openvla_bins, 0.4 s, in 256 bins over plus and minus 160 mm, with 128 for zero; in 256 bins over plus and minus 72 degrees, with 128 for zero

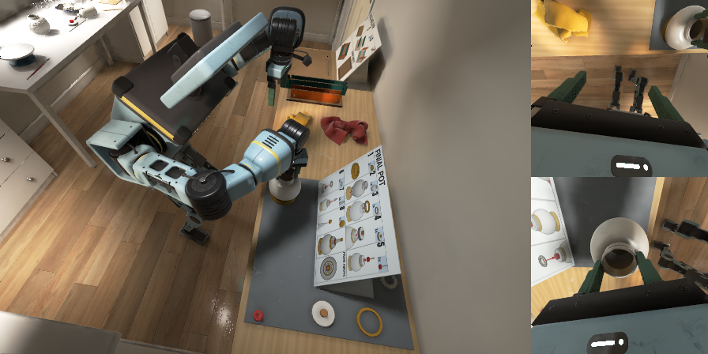R 77 -6 899, -4 59 81, -99 7 -10, 57. L 43 -304 890, -5 59 81, -39 74 -56, 110. Base. Camera 853, 5 -59 -81

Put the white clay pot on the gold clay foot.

128 132 133 128 128 128 113 128 128 128 128 128 128 255 128 128 128
